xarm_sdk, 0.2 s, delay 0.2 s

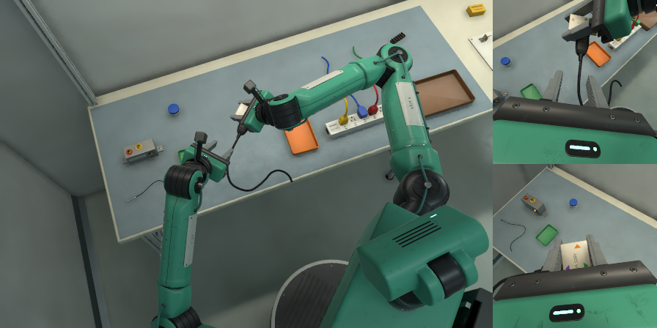R 611 -292 309, 74 -9 -66, 2 -99 15, 39. L 584 -152 331, 5 -79 -62, -100 -1 -7, 41. Camera 250 220 1315, 23 -34 -91, -87 -50 -4
right.set_servo_cartesian([611.4, -292.4, 309.2, 167.1, -47.1, 10.5])
right.set_gripper_position(305)
left.set_servo_cartesian([583.9, -152.2, 330.8, -173.7, -51.8, -94.3])
left.set_gripper_position(315)

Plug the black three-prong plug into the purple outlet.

right.set_servo_cartesian([552.6, -366.2, 309.0, 173.3, -46.0, 12.3])
right.set_gripper_position(228)
left.set_servo_cartesian([551.6, -90.1, 347.4, -174.0, -51.6, -94.3])
